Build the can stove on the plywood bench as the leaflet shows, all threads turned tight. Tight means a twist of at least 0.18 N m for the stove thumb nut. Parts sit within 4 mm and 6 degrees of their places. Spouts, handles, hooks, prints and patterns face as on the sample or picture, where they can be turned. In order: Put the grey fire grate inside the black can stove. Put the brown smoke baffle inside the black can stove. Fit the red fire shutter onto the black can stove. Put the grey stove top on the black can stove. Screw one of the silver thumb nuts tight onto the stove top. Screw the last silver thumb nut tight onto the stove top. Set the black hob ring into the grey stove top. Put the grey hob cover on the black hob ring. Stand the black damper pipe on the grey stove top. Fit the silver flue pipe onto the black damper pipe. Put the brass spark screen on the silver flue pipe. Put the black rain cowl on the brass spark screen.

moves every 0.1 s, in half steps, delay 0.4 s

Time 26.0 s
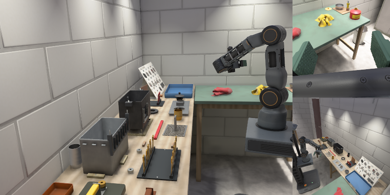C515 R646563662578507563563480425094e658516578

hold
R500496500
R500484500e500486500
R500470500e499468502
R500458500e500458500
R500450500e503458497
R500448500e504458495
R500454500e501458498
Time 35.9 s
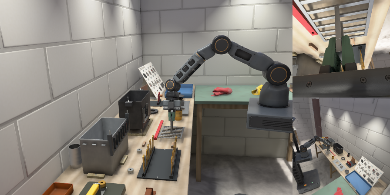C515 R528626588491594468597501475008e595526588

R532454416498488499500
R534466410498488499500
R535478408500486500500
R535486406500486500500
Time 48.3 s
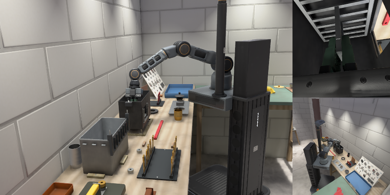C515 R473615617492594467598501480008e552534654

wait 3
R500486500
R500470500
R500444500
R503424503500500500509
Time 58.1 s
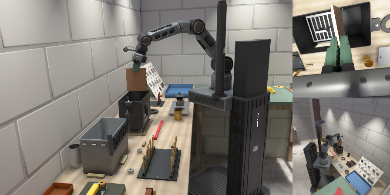C515 R477564641466594507520500598003e575503660

R502496501
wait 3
R500508500
R499518497499500502500
R499524497
R500522500
R502520501
R502520501
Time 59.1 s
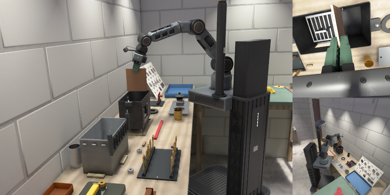C515 R477565641466594507520500598003e574503660

R502520501
R500518500
R500518500
R502520501
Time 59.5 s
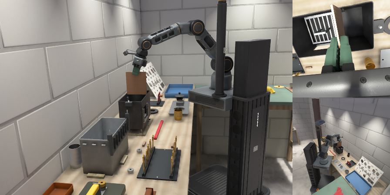C515 R477570641465594506520501598003e574503660

R502526501
R502532501
R500546500
R500560500
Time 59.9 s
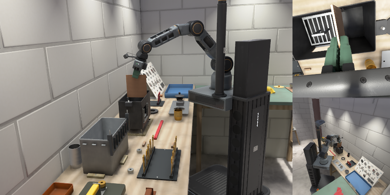C515 R477574640465594506520501598003e573504660

R500566500
R502566501
R502566501
R502564501
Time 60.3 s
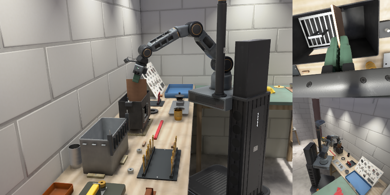C515 R477582641465594506520501598003e571506659

R502556501
R502544501
R500530500
R500520500
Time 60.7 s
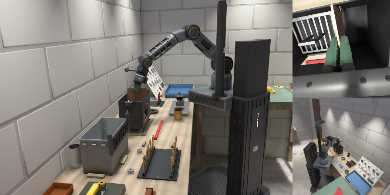C515 R477597640465594506520501598003e566511658

hold
R502500501
hold
hold
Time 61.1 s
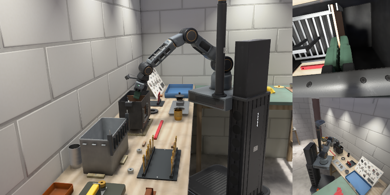C515 R477608641466594506520501598003e563515657

R502500501500500500516
hold
hold
R500500500
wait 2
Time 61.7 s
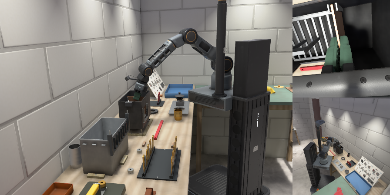C515 R477609641465594506520501598003e563516657

hold
hold
R500490500
R500474500
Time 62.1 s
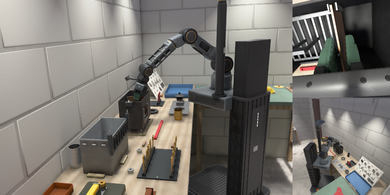C515 R477609641465594506520501598019e563516657

R499450502
R499432508500500500526
R495428526501502503500
R490432547503502503500
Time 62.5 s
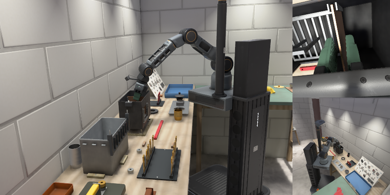C515 R477608640465594506520501598019e563515657

R485450571506502506500
R483466590507504509500
R487486597507504509500
R490498600507504509500
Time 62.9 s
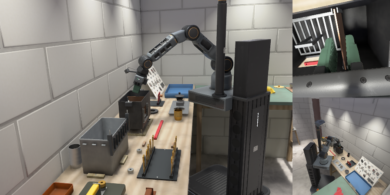C515 R476595643465593507521501598019e567510659

R494510602508504507500
R498516601508504507500
R505522599508502507500
R510524597507502509500
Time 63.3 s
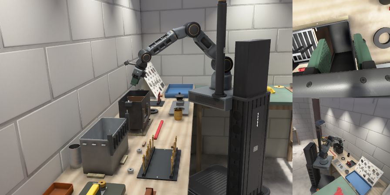C515 R473588661460591512523497597045e569506666

R515526596508502507500
R519528596506500506500
R524528593506500506500
R531526592506500506500
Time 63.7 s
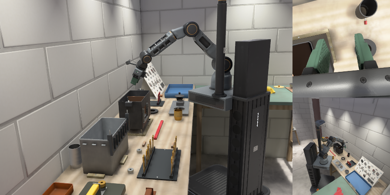C515 R473591682455588518525493597045e569505674

R536528589504498506500
R540528586504498506500
R547530584502498505500
R552528580502498505500
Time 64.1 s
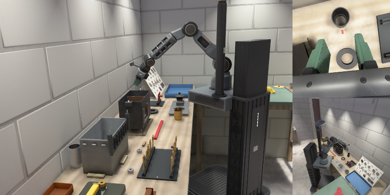C515 R477597703451584522526490596045e570505681

R558528576502498505500
R561528568501498504500
R565526561499496504500
R569526556498496506500
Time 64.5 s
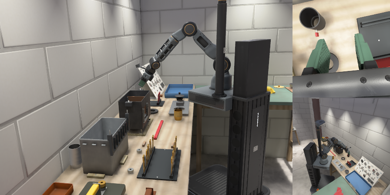C515 R486603721447581524525488596045e572505690

R574526549495496507500
R574528543495496507500
R575528533494496506500
R574526524493496508500
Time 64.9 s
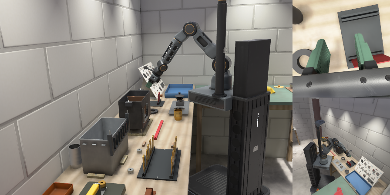C515 R499609736443579523523489597045e576505699

R566528517493498508500
R555528511493498508500
R533526508
R518520504497500503500
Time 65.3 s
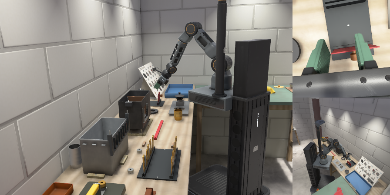C515 R515615745439577518521493598045e581505707

R506512502
R502504501500500500500
hold
R498500499
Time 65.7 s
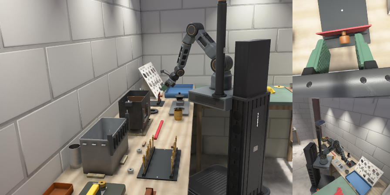C515 R527621748434574514519499598045e584507714

hold
hold
hold
R500502500
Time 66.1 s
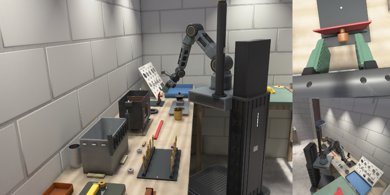C515 R528622748434574513519500598045e584508715

hold
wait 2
R497508501
R495520502
R490536505
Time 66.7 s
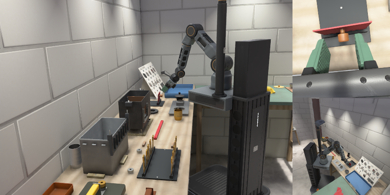C515 R527623748434574513519500598045e584508715

R486546504
R486544504
R489536502
R491528501
R493520502
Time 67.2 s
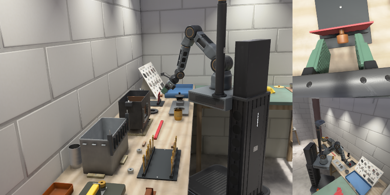C515 R526627749434574513519500598045e581512718

R497510501
hold
hold
R500500500500500500464
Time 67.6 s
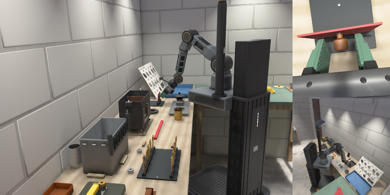C515 R524635749434574513519500598045e577519721

hold
hold
hold
hold
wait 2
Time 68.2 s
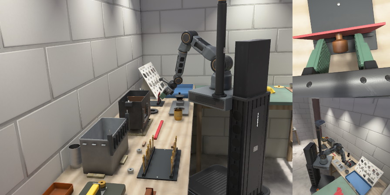C515 R523636750434574513519500598045e576520721

hold
hold
hold
R500488500
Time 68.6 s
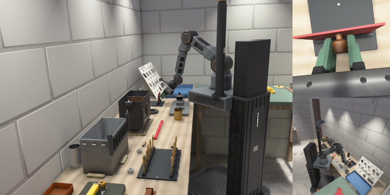C515 R523636750434574513519500598023e576520721

R502476501
R502458501
R506448502498502499500
R515452512493508495500
R524466521488514492500
R535476534488520487500
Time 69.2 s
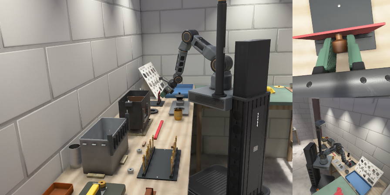C515 R523633750434574513519500598022e577518720

R542480543488526485500
R548484549491530484500
R548484555495532485500
R547484559498532487500
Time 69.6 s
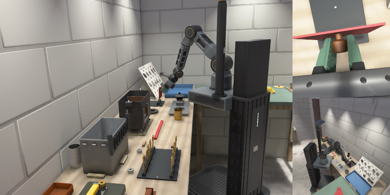C515 R527625753439578513527505596022e582511717

R549482560501534490500
R548480562503534491500
R546476563506534494500
R545472565510534495500
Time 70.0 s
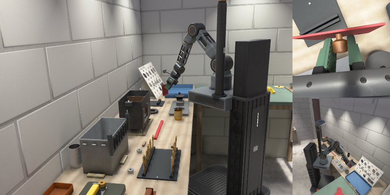C515 R537622763452585520547506588022e588507717

R545470565511534498500
R543466564513532500500
R542462566515532501500
R541458563518530502500
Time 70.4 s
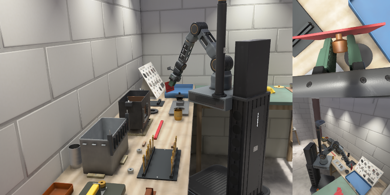C515 R548618777464587533568500573022e592505718

R536458559519528507500
R529460551518522509500
R524468540514518507500
R516476527511512506500
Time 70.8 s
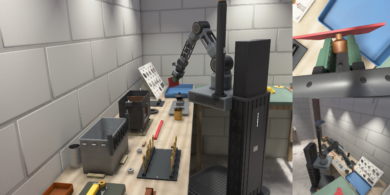C515 R557611791475583549584493554022e596504719

R509484516507508505500
hold
hold
R500496500502500501500
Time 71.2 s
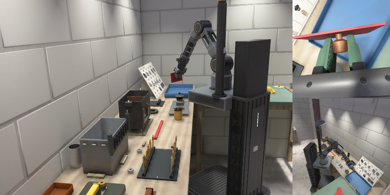C515 R564604801480576561591492540022e599503719

hold
hold
hold
B492500503
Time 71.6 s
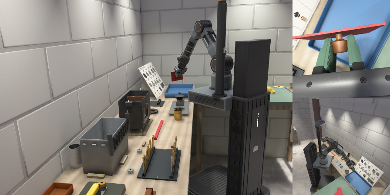C515 R564603802480575563592493537022e599503719

B479500508
B464500515
B453499520
B445499524
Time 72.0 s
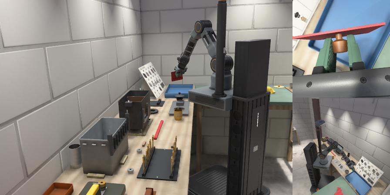C515 R564603802480574564592493537022e599503719

R499496497 B441499525
B441499523
B444499523
B452499519
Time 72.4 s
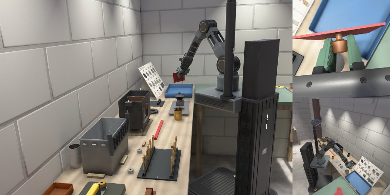C515 R568603786477575563591493542022e605503707

R499500502 B464499514
R499500504 B478500508
hold
hold
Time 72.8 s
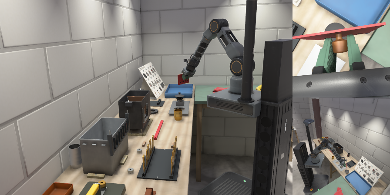C515 R575602761473574561588493548022e617503685

hold
hold
hold
hold
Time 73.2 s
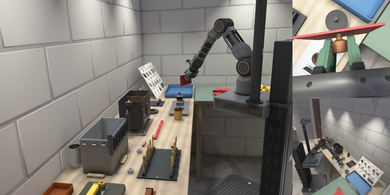C515 R577602754471574560586493550022e623503676

R500498500
B499500503
B498500510
B497500519
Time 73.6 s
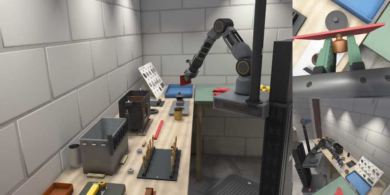C515 R577603754472574560586493550022e623503676

B496500529
R499498497 B494500538
B492500546
R499496497 B491500552
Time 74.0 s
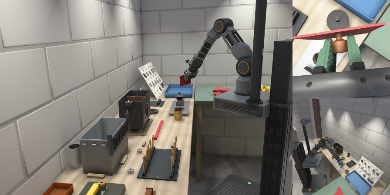C515 R575603752471574560586493551022e623503676

B490499559
B488499565
R499498497 B487499570
B487499575
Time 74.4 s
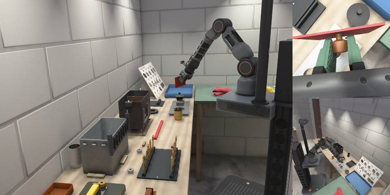C515 R563603739464574556579493561022e619503670

B487499579
B486499581
B485499584
B485499585
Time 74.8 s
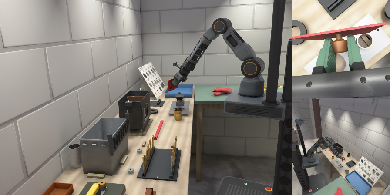C515 R546603714453574548566493575022e615503658

B485499585
B485499583
B486499581
B487499577
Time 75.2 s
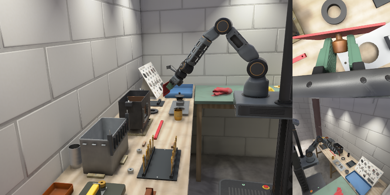C515 R533603680443574535546493589022e613503642

B488499573
B488499568
B489499562
B490499555
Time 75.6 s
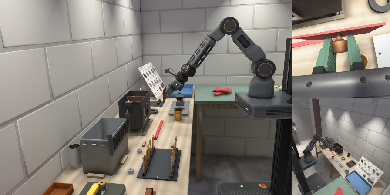C515 R528603643436574521523493597022e616503625

B491499548
R499496502 B493499540
B494499531
B496500522
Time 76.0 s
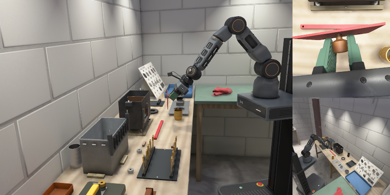C515 R531603613434574508503493600022e620503612

R499498502 B497500515
R499498502
R499498502
hold
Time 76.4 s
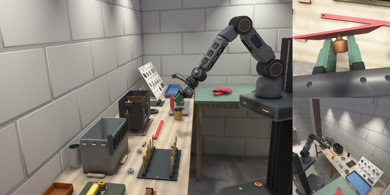C515 R535603596433574500492493599022e625503605

hold
hold
R497496503
R490494505500502500500
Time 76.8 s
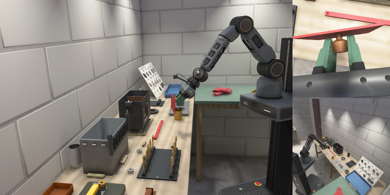C515 R536603594433574499490493599022e626503604

R483492507498504499500
R478488509497506501500
R475488510499506502500
R473486510500506500500
R473486510498506499500
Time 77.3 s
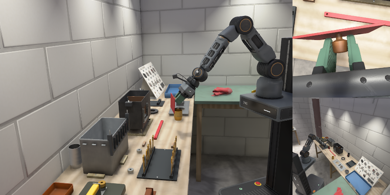C515 R535602595433575499491493599022e625503604

R473486512498506499500
R470486513498508499500
R466484513497508501500
R460480516497508501500
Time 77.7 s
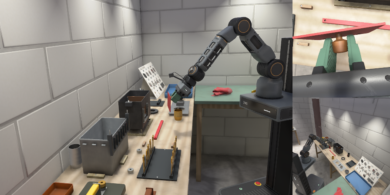C515 R530601597433575501495494600022e624504605

R453476519498512499500
R438474525496516499500
R424472530496518501500
R425478533496516501500
